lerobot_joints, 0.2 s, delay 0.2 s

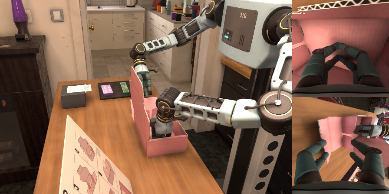R joints 23 52 -38 98 100 -66 -73, 429 -164 91, 1 75 -66, 0 66 75, 57, tips 18 -41 131, 19 33 131, -19 33 131, -19 -40 131. L joints 38 40 -63 96 68 -68 -46, 430 88 15, 0 -38 -93, 0 93 -38, 0, tips 18 2 128, 19 -6 131, -19 -6 131, -19 2 128. Torso joints 814. Base. Camera 659 804 570, -21 -87 -45, -97 23 1
{"right_j1.pos": 22.6, "right_j2.pos": 52.4, "right_j3.pos": -37.9, "right_j4.pos": 97.6, "right_j5.pos": 100.0, "right_j6.pos": -66.3, "right_j7.pos": -72.5, "right_grip.pos": 51, "right_thumb_x.pos": 18.3, "right_thumb_y.pos": -40.8, "right_thumb_z.pos": 130.8, "right_index_x.pos": 18.6, "right_index_y.pos": 32.8, "right_index_z.pos": 131.1, "right_middle_x.pos": -18.6, "right_middle_y.pos": 33.0, "right_middle_z.pos": 131.2, "right_ring_x.pos": -18.6, "right_ring_y.pos": -40.4, "right_ring_z.pos": 131.2, "left_j1.pos": 38.1, "left_j2.pos": 39.6, "left_j3.pos": -62.7, "left_j4.pos": 95.5, "left_j5.pos": 67.8, "left_j6.pos": -67.7, "left_j7.pos": -45.6, "left_grip.pos": 0, "left_thumb_x.pos": 18.5, "left_thumb_y.pos": 2.5, "left_thumb_z.pos": 127.8, "left_index_x.pos": 18.6, "left_index_y.pos": -6.2, "left_index_z.pos": 131.2, "left_middle_x.pos": -18.6, "left_middle_y.pos": -6.1, "left_middle_z.pos": 131.5, "left_ring_x.pos": -18.6, "left_ring_y.pos": 2.4, "left_ring_z.pos": 128.0, "t1.pos": 813.9, "forward.pos": 0.0, "left.pos": 0.0, "turn_left.pos": 0.0}

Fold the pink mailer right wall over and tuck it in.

{"right_j1.pos": 22.0, "right_j2.pos": 52.8, "right_j3.pos": -36.6, "right_j4.pos": 98.5, "right_j5.pos": 102.1, "right_j6.pos": -66.5, "right_j7.pos": -73.0, "right_grip.pos": 51, "right_thumb_x.pos": 18.4, "right_thumb_y.pos": -38.2, "right_thumb_z.pos": 131.2, "right_index_x.pos": 18.6, "right_index_y.pos": 35.9, "right_index_z.pos": 131.5, "right_middle_x.pos": -18.6, "right_middle_y.pos": 36.1, "right_middle_z.pos": 131.6, "right_ring_x.pos": -18.6, "right_ring_y.pos": -36.3, "right_ring_z.pos": 131.5, "left_j1.pos": 38.0, "left_j2.pos": 39.0, "left_j3.pos": -63.0, "left_j4.pos": 94.8, "left_j5.pos": 67.4, "left_j6.pos": -67.3, "left_j7.pos": -45.6, "left_grip.pos": 0, "left_thumb_x.pos": 18.4, "left_thumb_y.pos": -17.9, "left_thumb_z.pos": 115.2, "left_index_x.pos": 18.6, "left_index_y.pos": 31.4, "left_index_z.pos": 101.5, "left_middle_x.pos": -18.6, "left_middle_y.pos": 31.6, "left_middle_z.pos": 101.6, "left_ring_x.pos": -18.6, "left_ring_y.pos": -28.6, "left_ring_z.pos": 104.2, "t1.pos": 813.2, "forward.pos": 0.0, "left.pos": 0.0, "turn_left.pos": 0.0}
